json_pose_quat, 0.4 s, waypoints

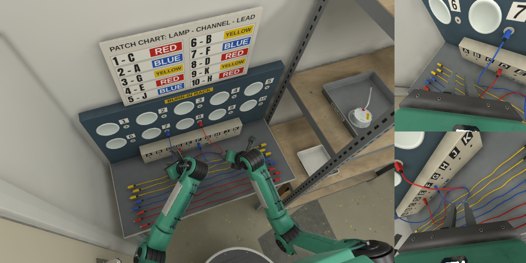R 612 -84 909, 49 19 -85, -39 -83 -40, 20. L 645 195 949, 51 48 -71, 38 -87 -31, 20. Base. Camera 211 208 2031, 45 -16 -88, -32 -95 1
{"right": {"position": [0.612, -0.084, 0.909], "rotation": [0.158, -0.930, 0.247, -0.220], "gripper": 0.020}, "left": {"position": [0.645, 0.195, 0.949], "rotation": [0.216, -0.916, -0.136, -0.310], "gripper": 0.020}, "base": [0.000, 0.000, 0.000]}

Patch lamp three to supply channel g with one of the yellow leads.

{"right": {"position": [0.615, -0.170, 0.909], "rotation": [0.025, -0.856, 0.428, -0.289]}, "left": {"position": [0.635, 0.264, 0.924], "rotation": [0.219, -0.852, -0.351, -0.323]}}
